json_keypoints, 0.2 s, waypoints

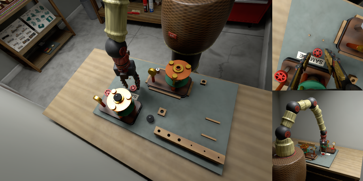R 591 43 64, -1 0 -100, -68 73 0, 54. Base. Camera 753 421 668, -22 -47 -85, -72 67 -19
{"arm": {"points": [591.6, 43.2, 184.3, 615.8, 15.8, 64.2, 565.6, 69.7, 64.4]}, "base": [0.0, 0.0, 0.000]}

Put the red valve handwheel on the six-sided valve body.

{"arm": {"points": [591.0, 44.2, 182.7, 615.6, 16.8, 62.7, 565.5, 70.7, 62.7]}}
